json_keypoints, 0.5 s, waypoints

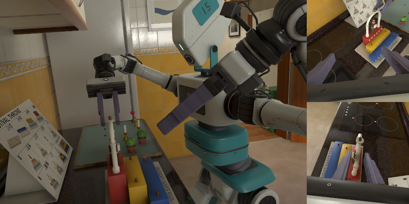R 498 121 234, 13 75 -64, 98 -18 0, 34. L 411 438 310, 50 -59 -64, -76 -64 0, 128. Base. Camera 626 870 450, -34 -92 -22, -93 36 -8
{"right": {"points": [481.6, 30.7, 311.3, 471.2, 125.7, 234.0, 524.3, 116.2, 234.0]}, "left": {"points": [351.4, 507.9, 387.0, 354.3, 389.8, 310.1, 467.4, 485.2, 310.3]}, "base": [0.0, 0.0, 0.000]}

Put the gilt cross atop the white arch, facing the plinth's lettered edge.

{"right": {"points": [463.8, -69.3, 340.6, 453.3, 25.8, 263.3, 506.4, 16.4, 263.3]}, "left": {"points": [351.3, 507.5, 387.2, 354.2, 389.5, 310.2, 467.3, 484.9, 310.4]}, "base": [0.1, 0.0, 0.000]}
